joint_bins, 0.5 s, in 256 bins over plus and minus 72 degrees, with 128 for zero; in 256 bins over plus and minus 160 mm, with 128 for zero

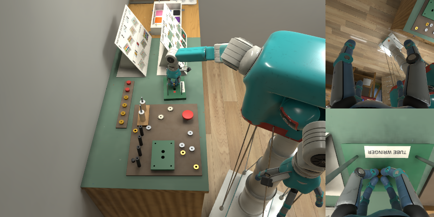R joints -49 22 57 71 55 -73 -66, -201 -662 33, -1 0 -100, 97 -26 -1, 11, tips 0 -12 121, 12 0 122, 0 12 122, -14 0 122. L joints 106 25 -65 79 -74 102 -11, 418 -7 507, 0 0 -100, 0 -100 0, 126, tips 0 73 123, 73 0 123, 0 -73 123, -73 0 123. Torso joints 664. Base. Camera 782 -120 1165, -53 -35 -77, -48 87 -6

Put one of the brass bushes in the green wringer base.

128 128 128 128 128 128 128 59 128 113 133 150 128 137 128 149 136 108 128 136 128 128 128 128 128 128 128 255 128 128 128 128 128 128 128 128 128 128 128 128 128 128 128 128
